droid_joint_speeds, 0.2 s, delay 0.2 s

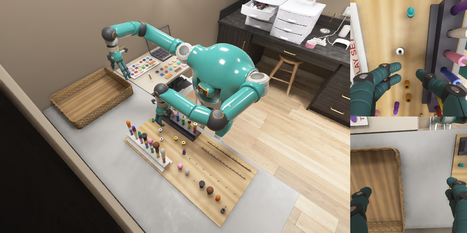R joints 77 105 -34 99 108 -107 -67, 416 -460 266, 0 0 -100, 0 100 0, 126, tips 0 -75 146, 12 74 147, -12 74 147. L joints 110 24 -70 90 -90 94 -93, 430 -85 109, 0 1 -100, -100 4 0, 24, tips 0 21 145, 12 -21 147, -12 -20 146. Torso joints 419. Base. Camera 881 430 955, -47 -45 -76, -67 74 -2

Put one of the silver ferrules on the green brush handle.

[0.00, 0.00, 0.00, 0.00, 0.00, 0.00, 0.00, 0.00, 0.000, 0.000, 0.000, 0.000, 0.000, 0.000, 0.000, 0.000, 0.000, -0.11, -0.10, -0.10, -0.16, -0.10, -0.13, -0.05, 0.81, 0.000, 0.000, 0.000, 0.000, 0.005, 0.000, 0.000, 0.000, 0.000, 0.000, 0.000, 0.000, 0.00]
